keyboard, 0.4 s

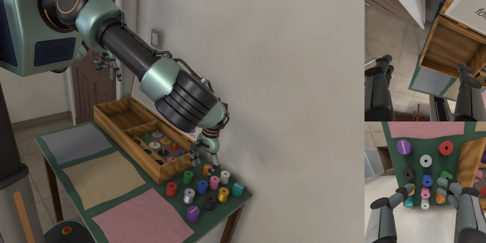R 151 579 684, 0 100 0, -67 0 74, 48, tips 0 -33 145, 12 32 146, -12 32 146. L -335 478 1237, 0 100 0, 86 0 -50, 126, tips 0 75 145, 12 -74 147, -12 -74 147. Base. Camera 736, 6 50 86, 99 -13 0

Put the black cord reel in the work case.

R> d28 f9 s36 z12 thumb 0 -6 1 index 0 6 1 middle 0 6 1
